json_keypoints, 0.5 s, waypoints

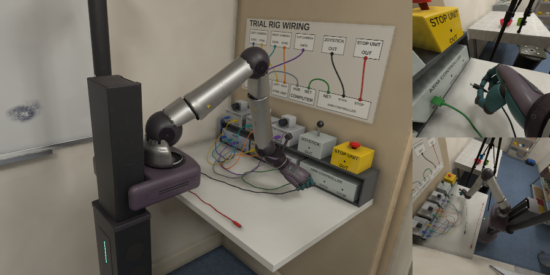R 589 -201 56, 60 1 -80, 1 -100 -1, 0, tips 19 36 106, 19 56 108, 7 45 63, -10 44 55, -22 42 51. Base. Camera -447 -806 683, 60 71 -36, 77 -64 4
{"arm": {"points": [517.4, -202.8, 152.5, 588.8, -191.5, 56.2, 589.0, -211.5, 56.0], "thumb": [18.7, 35.6, 106.4], "index": [18.8, 55.6, 108.1], "middle": [6.5, 45.4, 62.6], "ring": [-9.9, 43.6, 55.2], "little": [-22.0, 42.2, 50.5]}, "base": [0.0, 0.0, 0.000]}

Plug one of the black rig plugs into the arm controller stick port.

{"arm": {"points": [544.6, -221.8, 99.7, 614.5, -212.5, 2.2, 614.3, -232.5, 2.2], "thumb": [21.2, 56.6, 92.8], "index": [23.2, 35.1, 91.6], "middle": [6.5, 45.4, 62.7], "ring": [-10.2, 43.0, 55.7], "little": [-21.5, 41.8, 51.2]}}
